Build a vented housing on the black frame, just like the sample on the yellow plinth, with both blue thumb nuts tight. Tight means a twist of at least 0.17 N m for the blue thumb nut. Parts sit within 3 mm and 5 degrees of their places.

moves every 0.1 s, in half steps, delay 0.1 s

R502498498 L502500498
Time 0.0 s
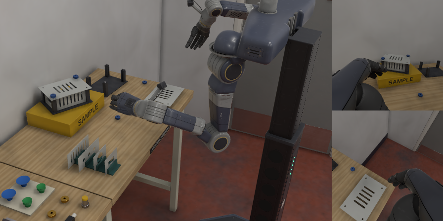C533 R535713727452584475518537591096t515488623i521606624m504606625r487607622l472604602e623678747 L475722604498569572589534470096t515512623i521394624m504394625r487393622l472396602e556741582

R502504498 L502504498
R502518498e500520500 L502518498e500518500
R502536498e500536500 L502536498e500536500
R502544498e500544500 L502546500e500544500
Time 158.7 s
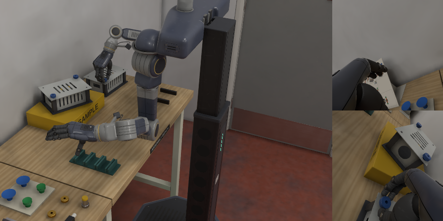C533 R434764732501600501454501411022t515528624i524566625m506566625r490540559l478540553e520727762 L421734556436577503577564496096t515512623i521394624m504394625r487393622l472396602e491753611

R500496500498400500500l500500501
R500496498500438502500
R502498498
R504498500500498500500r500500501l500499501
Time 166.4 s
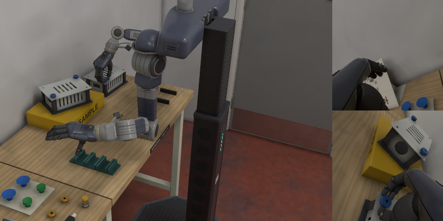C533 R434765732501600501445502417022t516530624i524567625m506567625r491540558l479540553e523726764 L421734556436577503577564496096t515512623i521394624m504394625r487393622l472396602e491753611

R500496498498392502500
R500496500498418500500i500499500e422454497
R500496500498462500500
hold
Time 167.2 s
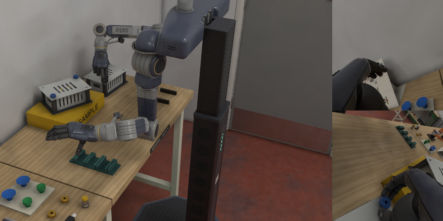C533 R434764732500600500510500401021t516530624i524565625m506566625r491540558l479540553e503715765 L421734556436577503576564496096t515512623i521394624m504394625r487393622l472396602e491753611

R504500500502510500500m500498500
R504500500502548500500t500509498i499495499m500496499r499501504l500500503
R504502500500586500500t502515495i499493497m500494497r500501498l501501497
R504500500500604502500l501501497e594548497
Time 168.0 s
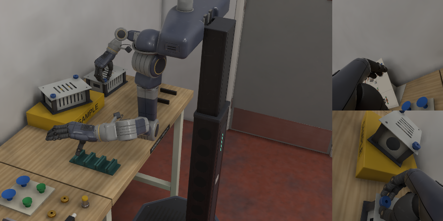C533 R434764732501600500418501443016t515533623i524563625m506565625r490541560l479540555e527728763 L421734556436577503577564496096t515512623i521394624m504394625r487393622l472396602e491753611

R502500498502608500500
R500500498500608500500t502513497m500493498r500501497l500501498
R500500500500608500500t502512497i498492498l500501498e467540443
R500500500502608500500i499493498m500494498
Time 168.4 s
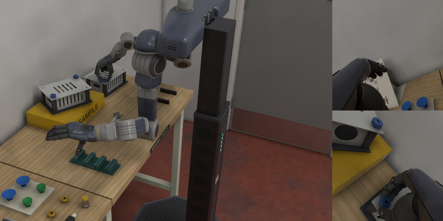C533 R434764732500600499401501511016t515532624i524563625m506564625r490541558l479541553e531739750 L421734556436577503577564496096t515512623i521394624m504394625r487393622l472396602e491753611

R502500500502608498500t502511497i499494498m500495498r499501499l500501499
R502500500502608498500t501509497i499495498m500497498e410498473
R500500500502600498500t501506498i499497499m500498499
R502500500502562500500t500502500i500499500m500499500r501500500
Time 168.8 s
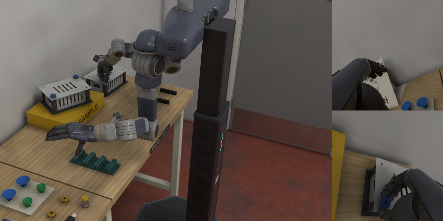C533 R434764731500600499448501586017t516531624i524563625m506564625r490542556l478542551e516743741 L421734556436577504577564496096t515512623i521394624m504394625r487393622l472396602e491753611

R502500500502512500500t500500501i500501500m500501500r501499500l500499500
R504500502500456500500t500498500i500502500m500502500e538504515
R504500502498412500500t500498500i500503500m500503500
R504500502500394500500t500498499e586504527
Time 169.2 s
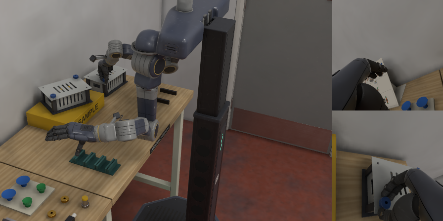C533 R434764732500600500443501582021t515529625i524565625m506565625r491541556l478541551e513742740 L421734556436577504577564496096t515512623i521394624m504394625r487393622l472396602e491753611

R504498500500392500500m499500500
R502498500498392500500m500499500r500500503l501499502e561478547
R502498500498390502500r500499504l501498505
R502500500498390502500m501500500r499499507
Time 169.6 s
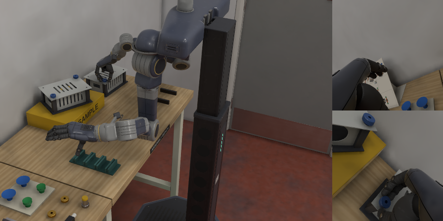C533 R434765732502600500401502515024t515527624i524567625m505566625r491541558l478541552e529741748 L421734556436577504577564496096t515512623i521394624m504394625r487393622l472396602e491753611

R502500500498392500500
R502498502498392500500l500500502
R500496502498392502500r500500502l500500502
R500496500498392502500
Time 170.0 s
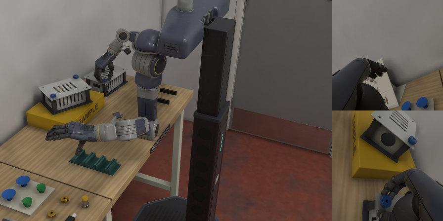C533 R435765732501600501422502437024t515527624i524567626m506567625r490540563l478539557e528729762 L421734556436577504576564496096t515512623i521394624m504394625r487393622l472396602e491753611

R500496498498392500500
R500496498498392500500e402446508
R500496498498400500500t500503500i500495500r500500502l501500502
R500498500498440502500t500504500
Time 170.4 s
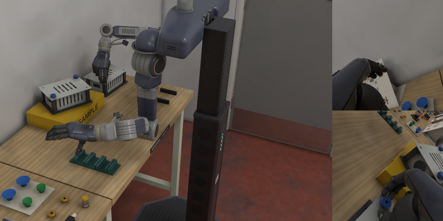C533 R434764732500600501492501400024t515528624i524567625m506567625r490540565l478539558e510718766 L421734556436577503577564496096t515512623i521394624m504394625r487393622l472396602e491753611

R502498500498490500500
R504500500500544500500i499498499m500497499r500501500e540518507
R504500500502586500500t501507498i499496498m500495498r500500497l500500497
R504500500502604500500i499497499m500496499
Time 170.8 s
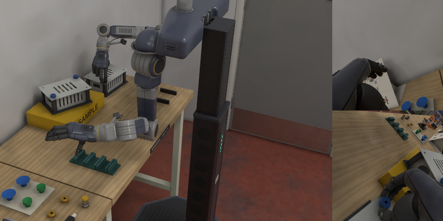C533 R434765732501600500486500401019t515530624i524563625m506565625r490540566l479539560e507716766 L421734556436577504577564496096t515512623i521394624m504394625r487393622l472396602e491753611

R504500500500608502500t501506498r500500497e592544491
R502500500500606500500t501506498i499496499m500496499r500500497l501501497
R502500498500604500500t501508497i499494498m500494498r500500497
R502500498500602500500t502510497i499493498m500493498r500500497
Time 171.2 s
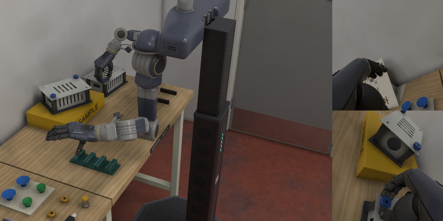C533 R434765732501600500418501442017t515532623i524564625m506565625r490540562l479540556e526726765 L421734556436577504577564496096t515512623i521394624m504394625r487393622l472396602e491753611

R502498500500602500500t502513496i499493498m499493497r500500497l500500498
R502498500502604500500l500500498
R500498500502608500500r500501497l500500498
R500498500502608500500l500501498
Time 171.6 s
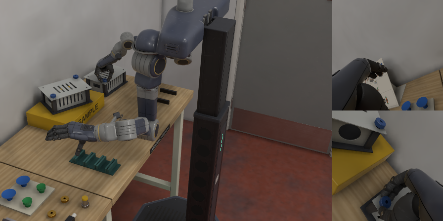C533 R434765732501600499401501517016t515532623i524563625m506564624r490540559l479540553e531737754 L421734556436577503577564496096t515512623i521394624m504394625r487393622l472396602e491753611

R500498500502608500500t501514496i498492498m500493498e427518455
R500498502502608498500
R502498502502606498500t501512497i499493498m500494498r500501499l500501499e404492472
R502498500502570500500t501506498i500498499m500498499
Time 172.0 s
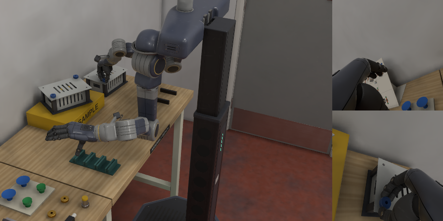C533 R434765731500600499445501584016t515531624i524562625m506563625r490541557l479541552e517742743 L421734556436577503577564496096t515512623i521394624m504394625r487393622l472396602e491753611

R504498500502522500500t500500499i500501500m500501500r500500501l500499500
R506498502500466500500t501499500i500502500m500502500r500499501l500499501
R504498502500420500500e568506525
R504498502500398500500
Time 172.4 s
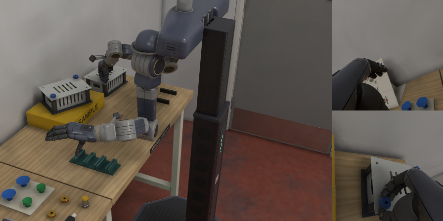C533 R434765732500600500453500588019t515530623i524564625m506565625r491541557l478541551e512742741 L421734556436577504577564496096t515512623i521394624m504394625r487393622l472396602e491753611

R504500500500392500500m500499500e581492535
R502500500498390500500
R502500500498390500500
R502500500498392500500
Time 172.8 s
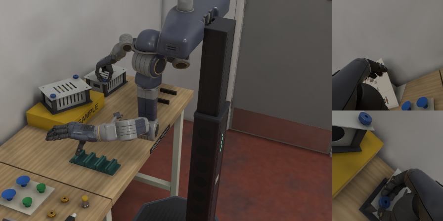C533 R434765732501600500402501519020t516529624i524565625m506565625r491540558l478541552e529740749 L421734556436577504576564496096t515512623i521394624m504394625r487393622l472396602e491753611

R504498500498394500500
R504498500498396502500
R502498500498398502500
R500496500498396502500m500499499
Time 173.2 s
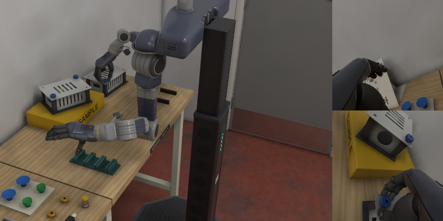C533 R434765732501600501418502443021t516530624i524566625m506565625r491540558l478541552e529729763 L421734556436577504577564496096t515512623i521394624m504394625r487393622l472396602e491753611

R502496498496392500500i500497499
R502498498496392500500e406448511
R500498500498394500500
R500496500500420500500
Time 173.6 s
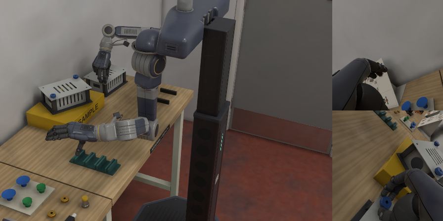C533 R434765732500600500475501403020t516530624i524564625m505565624r491540558l478541552e513718767 L421734556436577503577564496096t515512623i521394624m504394625r487393622l472396602e491753611

R502496500500464500500i499498500
Ri499499500
Rt499501499m500498499
hold
